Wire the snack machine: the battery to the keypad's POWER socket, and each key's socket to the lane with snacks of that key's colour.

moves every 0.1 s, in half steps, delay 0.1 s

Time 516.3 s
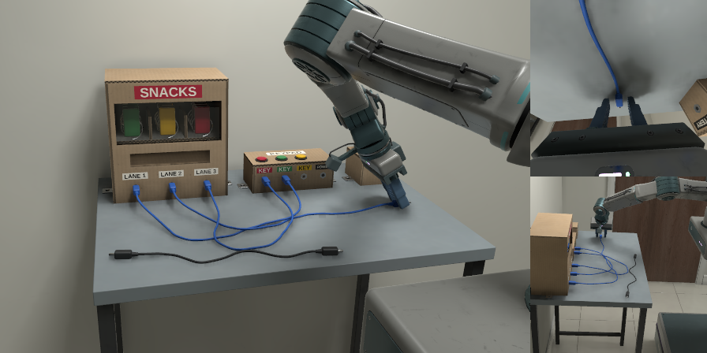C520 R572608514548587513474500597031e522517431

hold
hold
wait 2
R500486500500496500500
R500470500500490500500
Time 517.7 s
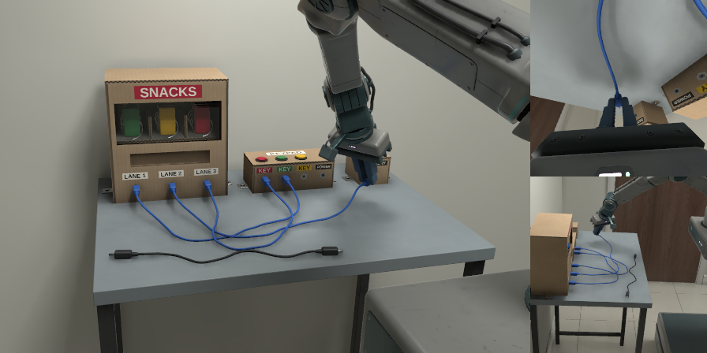C520 R551597517526587543415500552012e525493423

R423498507500436500500
R425498506500438500500
R425498506498438501500
R432500508499438502500
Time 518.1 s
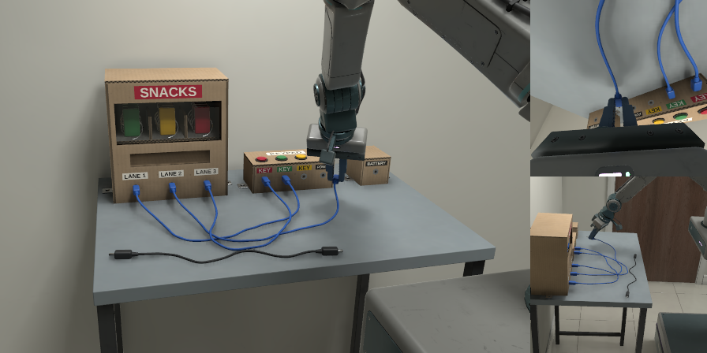C520 R536597518507586550401500513012e533486425

R447512512501444502500
R466522513501454502500
R483524513498470501500
R494518510498486501500
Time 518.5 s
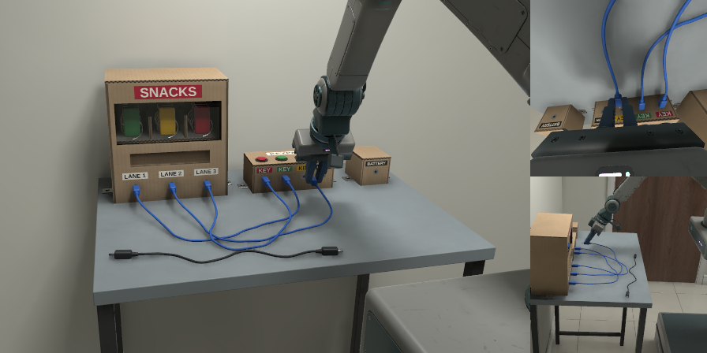C520 R525600521487587548404500474012e551483436

hold
R500504500
hold
hold
hold
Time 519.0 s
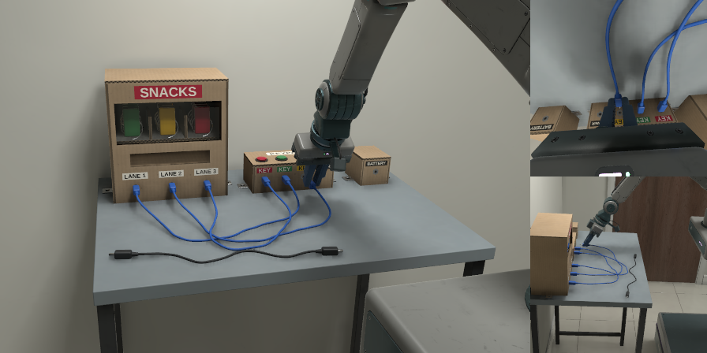C520 R525601521486587548404500472012e552485438

R497498511502500499500
R495498520
R496500522
R496500518
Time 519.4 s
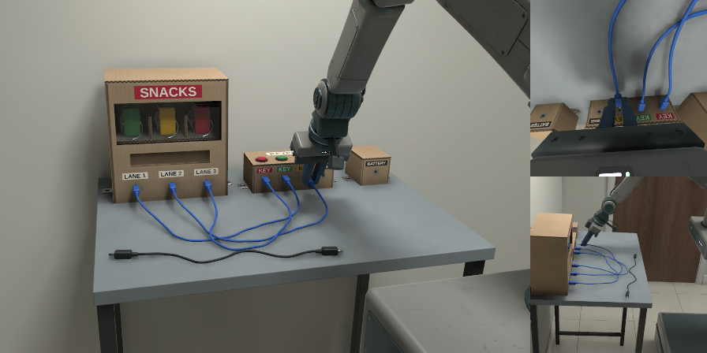C520 R524601525486586548404500472012e551486439

R497500513
R497498513
R497500511
R497500511
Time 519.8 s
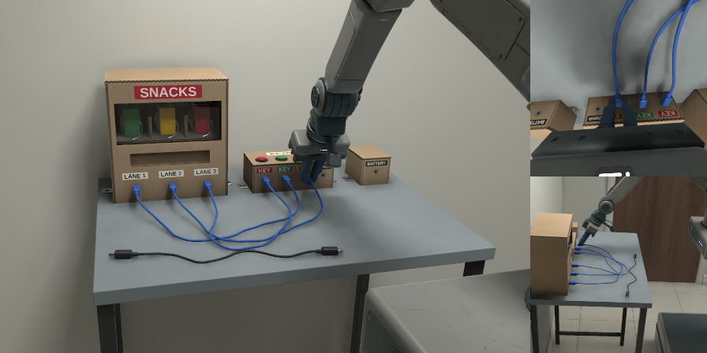C520 R524601527486587548404500472012e551488440

hold
R500498506502500501500
hold
hold
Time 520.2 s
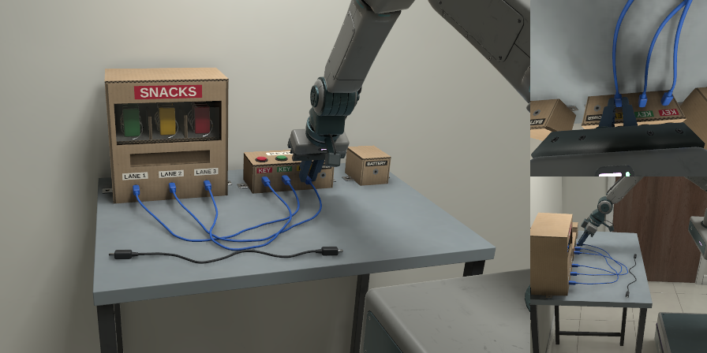C520 R523601528486587548404500472012e551489440

R497498511
R495498518
R494498522
R492498525
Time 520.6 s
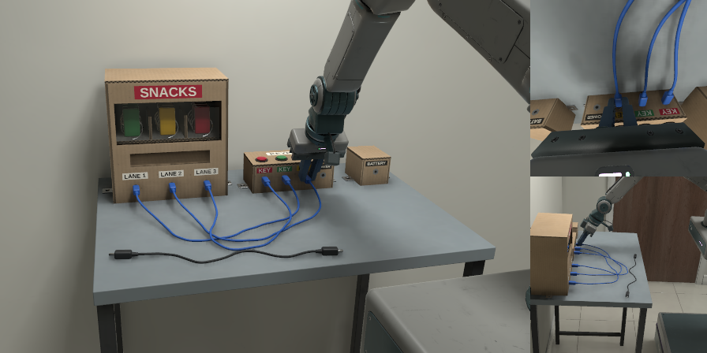C520 R523601529486587547404500472012e551489441

R494500522
hold
hold
R498500507
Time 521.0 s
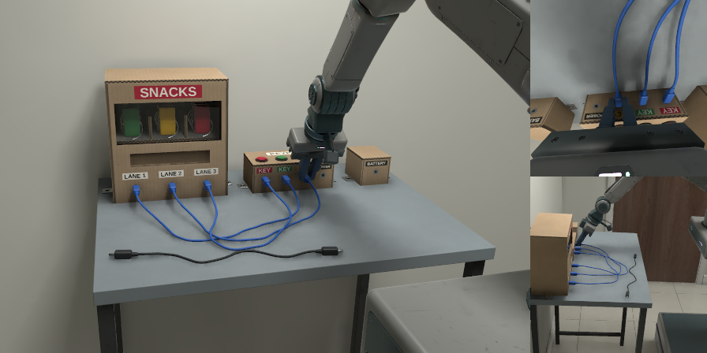C520 R523601530486587547404500472012e550491441

R501500498
hold
R501498498
R501498498
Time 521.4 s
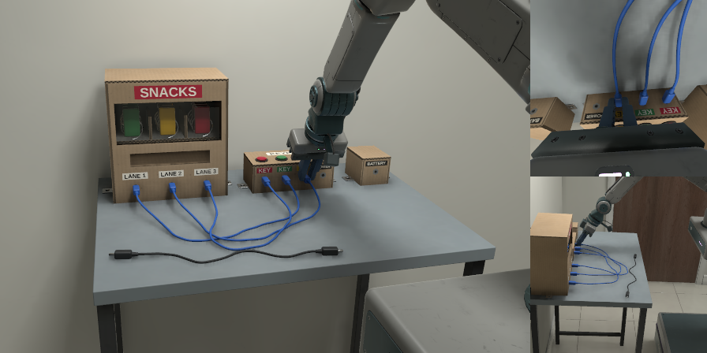C520 R523601530486586549404500472012e551490441

hold
R501498498500500500520
hold
hold
hold
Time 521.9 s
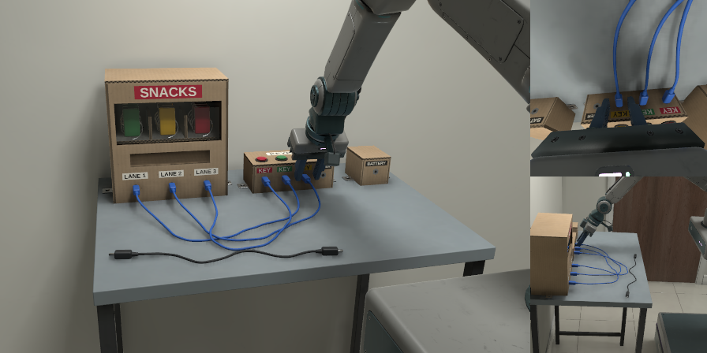C520 R523601529486586549404500472032e551489441

hold
hold
R502490493500502500500
R504478484500508500500
R508470467500526500500
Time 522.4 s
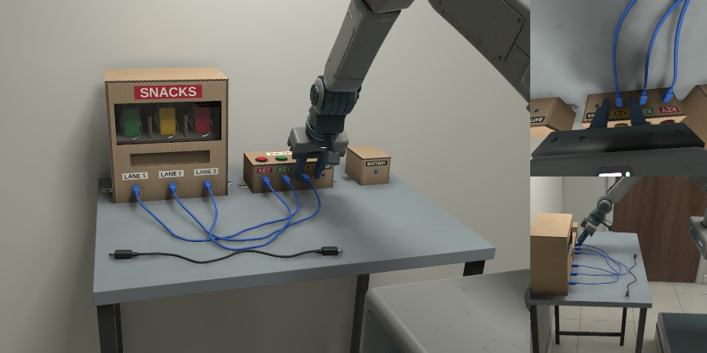C520 R523600528486586549404500473032e551488440

R511470447499542498500
R510480429499554498500
R508492417500562500500
R509500412500566500500
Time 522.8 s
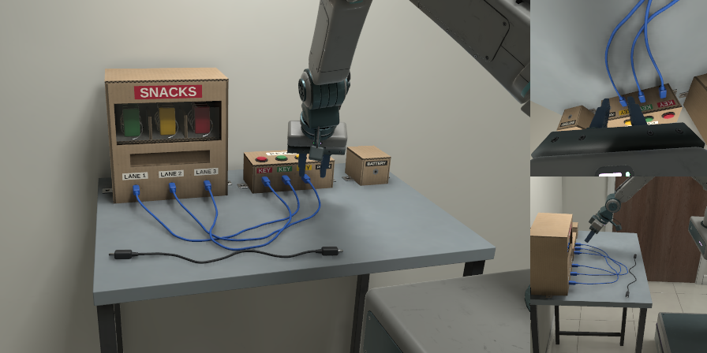C520 R526595516503586550400500505032e536484426

R509502411500566500500
R508504409499566498500
R510504406499566498500
R510502406499564498500e435556408
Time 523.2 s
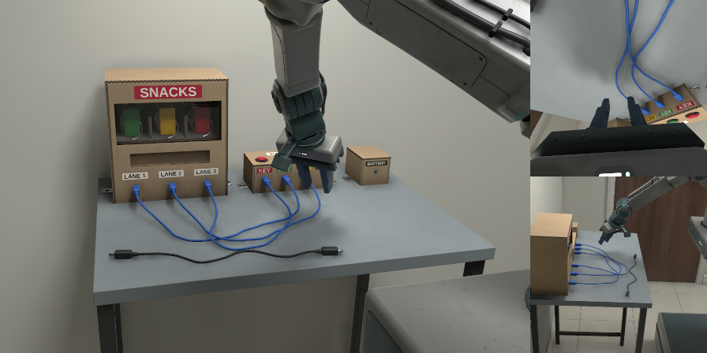C520 R527595497525587543414500551032e514491404

R510504406499564498500e449554419
R508504407500564500500
R508504407500564500500
R508504407499564498500
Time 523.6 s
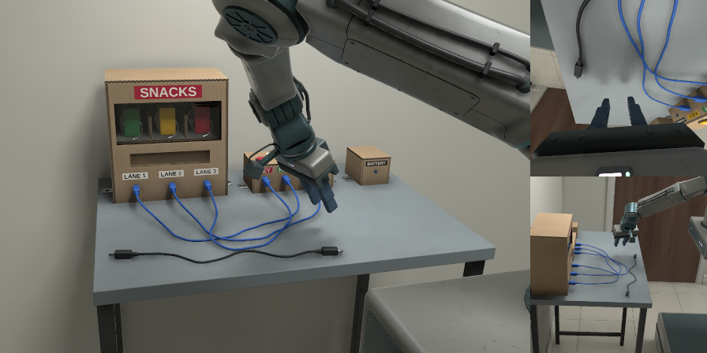C520 R530596474544587524453499588032e502502383

R507504411499560498500
R504504431499548498500
R504502455498532501500
R502502479498516501500
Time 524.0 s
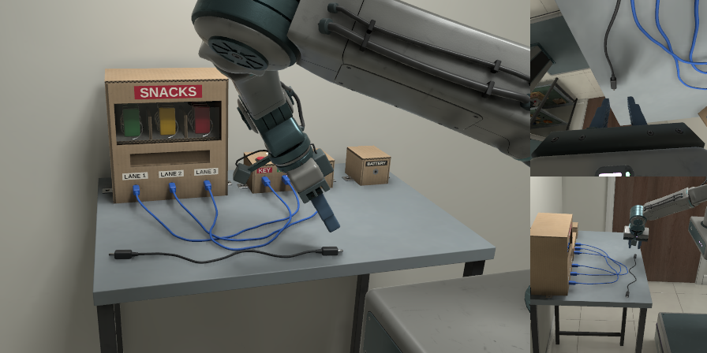C520 R530596460550586508484499599032e500505377

hold
R499500498
hold
R500504500
R501520502
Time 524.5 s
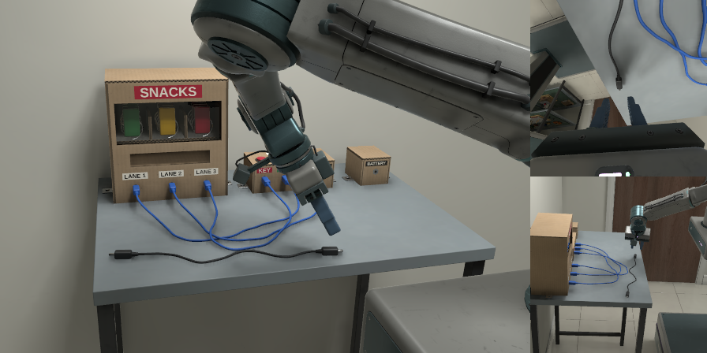C520 R531597458550586506489500599032e500505377

R501538504
R503548503
R502548501
R500536500500498500500
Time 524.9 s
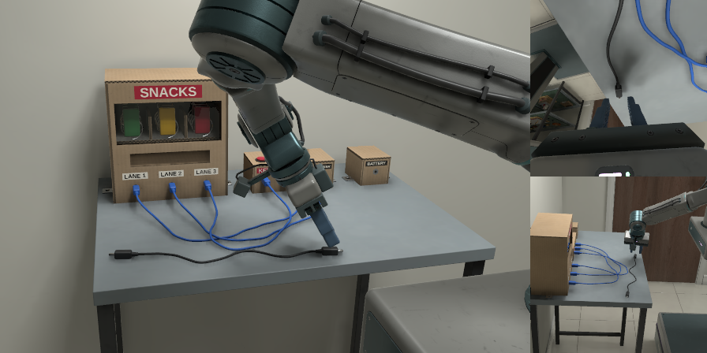C520 R531604458550586506489500599032e499509379

R500520500
R500508500
hold
R500502500500500500468
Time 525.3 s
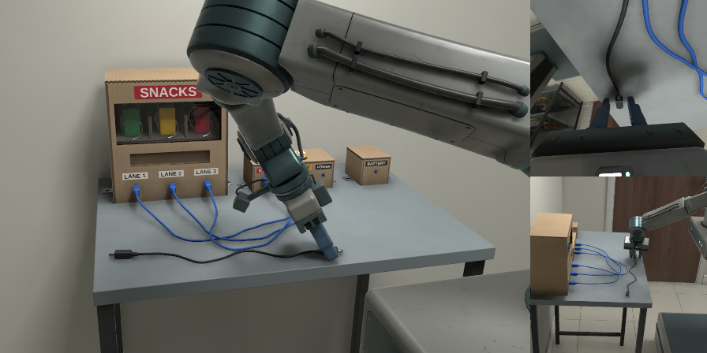C520 R531609458550586506488500599031e499512380

hold
hold
hold
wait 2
R502490501500498500500e501496496
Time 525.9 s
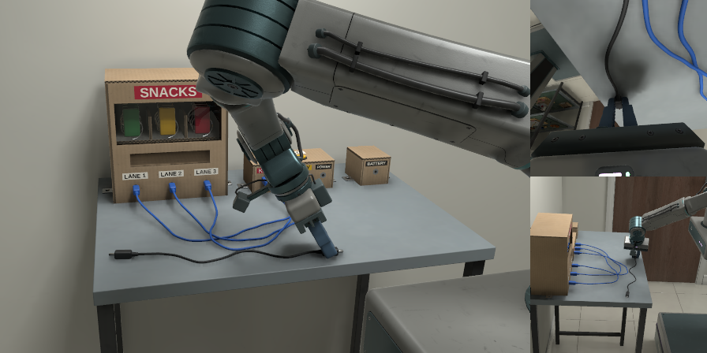C520 R531609458550586506488500599012e499512380

R509476504500494500500e503488495
R536468511500484500500e508470498
R564468520500472500500e514454506
R593478530500464500500e524442527
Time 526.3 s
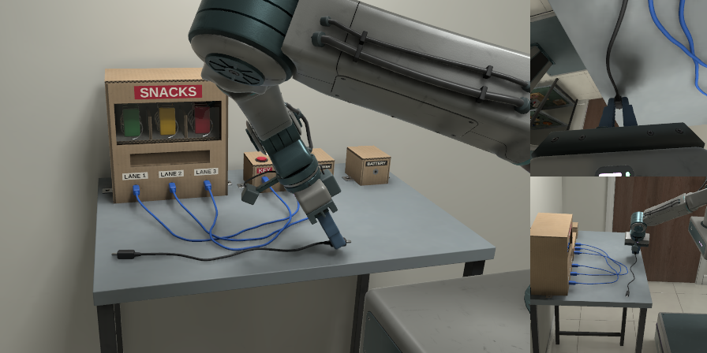C520 R538603461549586512476500597012e500506380

R612488538500460500500e535434553
R618492538500458500500e549426574
R618492538500456500500e570416591
R618492536500458500500e598408608
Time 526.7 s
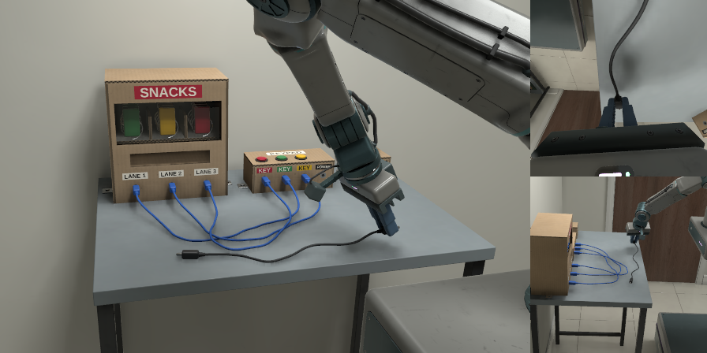C520 R560601468544587524451500587012e507495390

R616494537500460500500
R609494535500462500500
R602492532502462499500
R593490537502462499500e652450579
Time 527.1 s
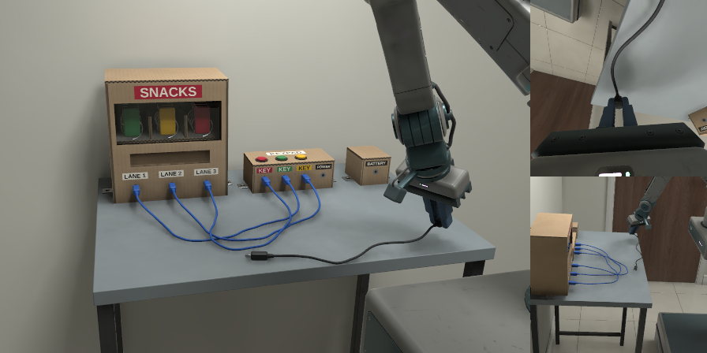C520 R584600476535587536427500569012e533476414

R583492546500460500500e642468563
R546494562500458500500e614484546
R494494585500458500500e575498531
R454496598500458500500e544508525
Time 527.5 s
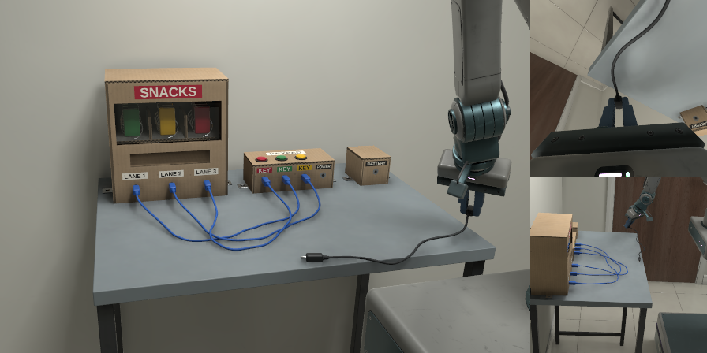C520 R597598487522586545410500543012e563468428

R435496603500458500500e535516528
R431496604501458502500e538520531
R429496604501458502500
R429498604500458500500
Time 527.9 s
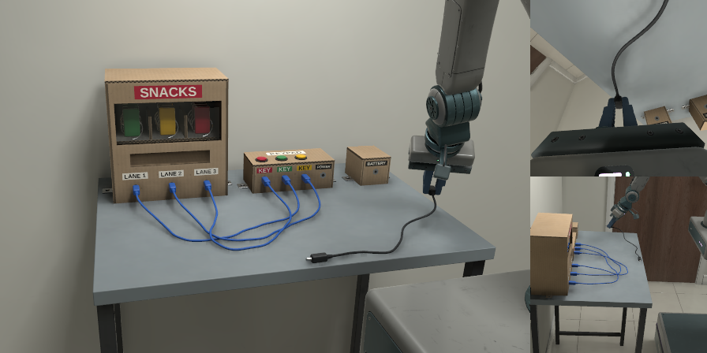C520 R582598510507586550401500513012e571471434

R430498602500458500500
R441506587501460502500
R458518565501462502500
R476524542501472502500
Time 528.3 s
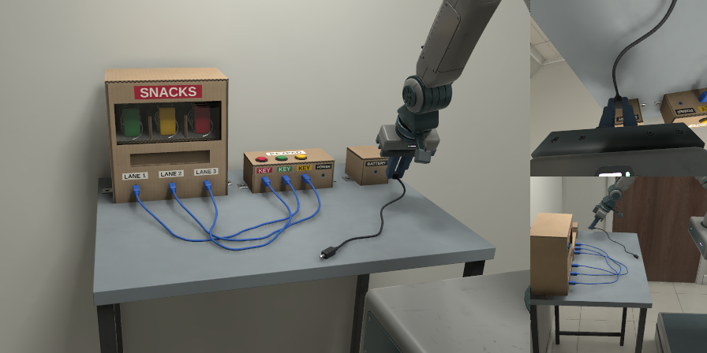C520 R569598530491586550402500482012e583479444

R489522522501484502500
R496516507
R498508501
R498504499
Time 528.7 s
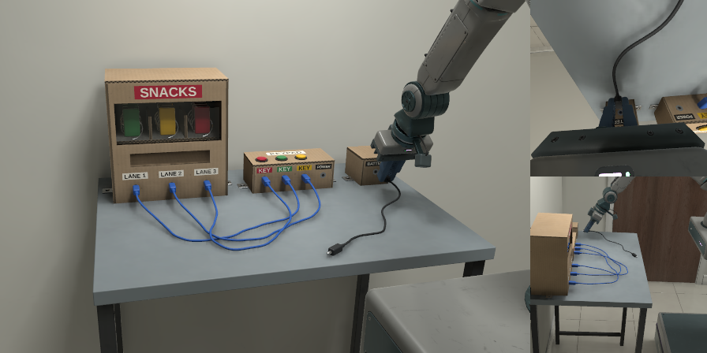C520 R566602535485586549404500472012e591486449

hold
hold
R499500511
R495498520
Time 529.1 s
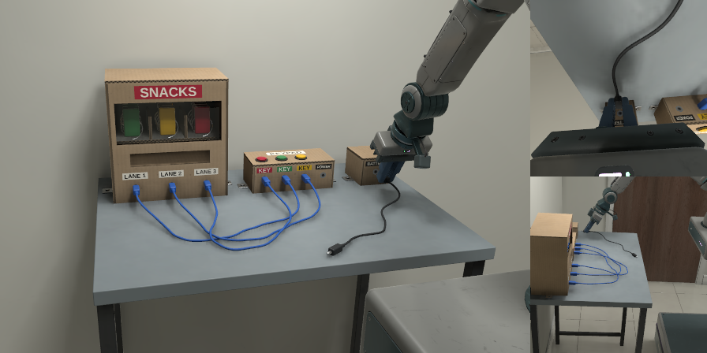C520 R566602535486586549404500472012e591487449

R494498522
R495500518
R495500514
R497500511
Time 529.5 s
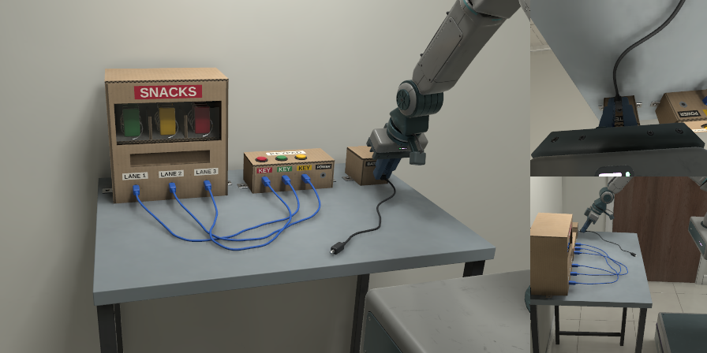C520 R565602540486586549404500472012e591490451

R497500511
R497500511
R497500511
hold
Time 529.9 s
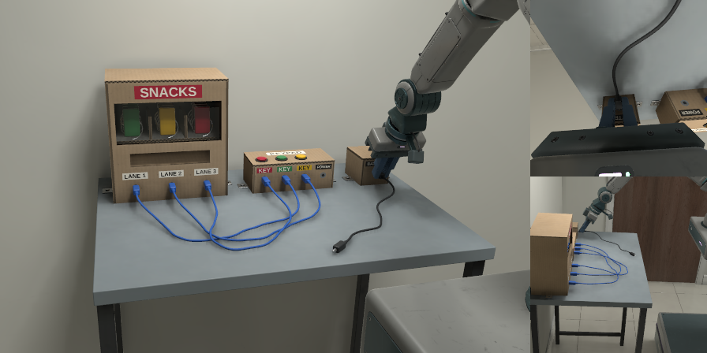C520 R565602540486587548404500472012e591491451

hold
R497500511
R496500516
R494500522
R493500527
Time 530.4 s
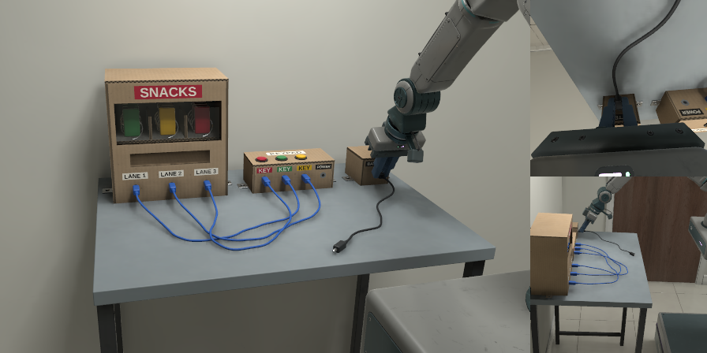C520 R564602541486587547404500472012e591492452

hold
hold
hold
R500500506
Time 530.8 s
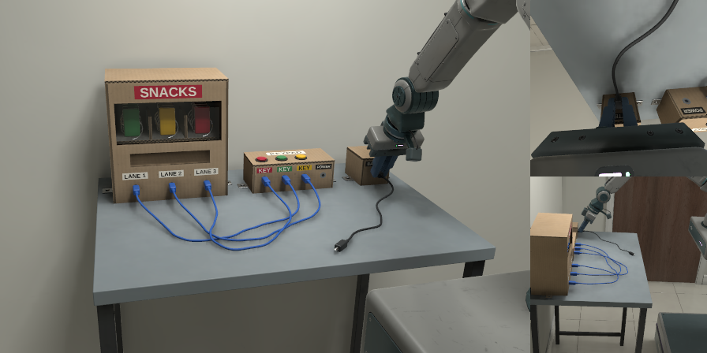C520 R564602542486587547404500472012e591492452

R501500498
R503500495
hold
R501500496
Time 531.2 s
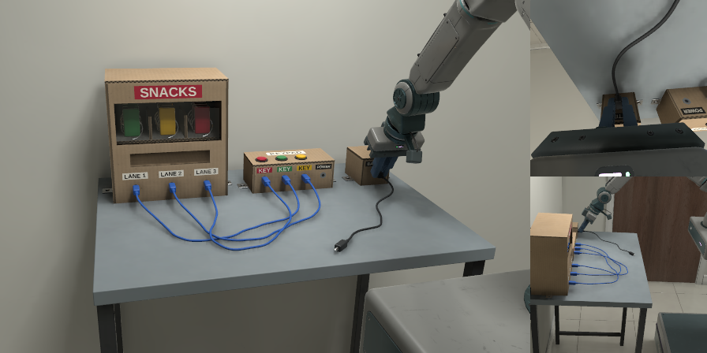C520 R564602542486586549404500472012e591491452

hold
R501500496500498500520
hold
hold
hold
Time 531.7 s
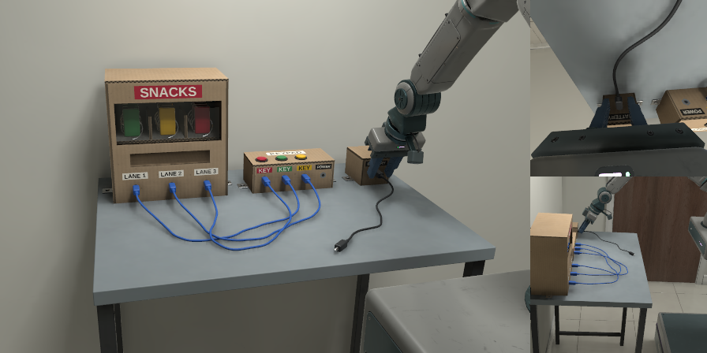C520 R564602541485586549404500471032e591491451

hold
hold
R502490493500498500500
R502480485500494500500
R501470473500480500500
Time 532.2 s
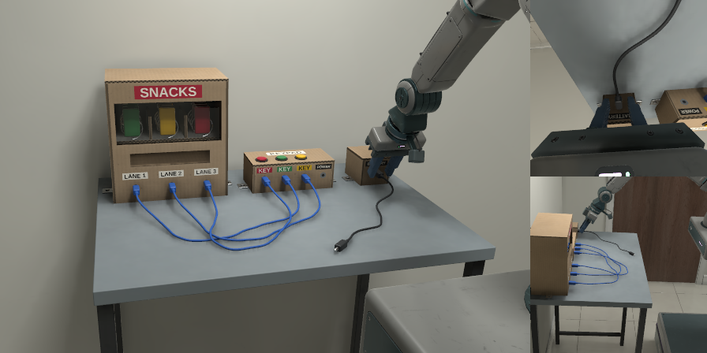C520 R564601540485586549405500470032e592490451

R497468459498464501500
R487478445498450501500
R474490437500442500500
R467498432500440500500
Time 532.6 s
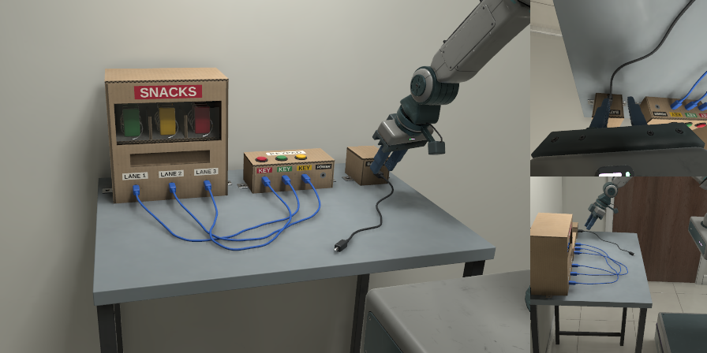C520 R562596529469586540421500439032e611487446

R466500430500440500500
R468502430499440502500
R468502430499440502500
R468502430500440500500
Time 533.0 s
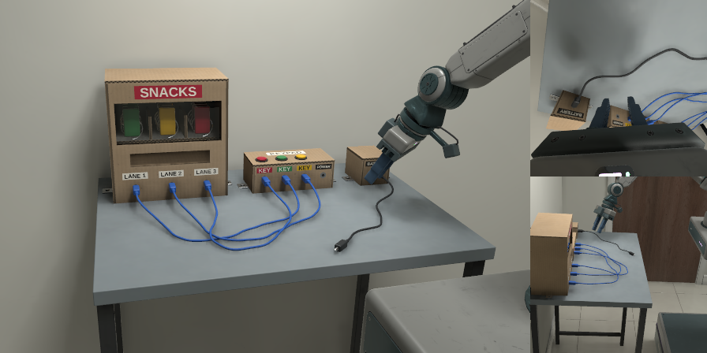C520 R555596513455586523455500411032e627494444

R468502428500440500500
R467502426498442501500
R470502427498442501500
R470502429498440501500
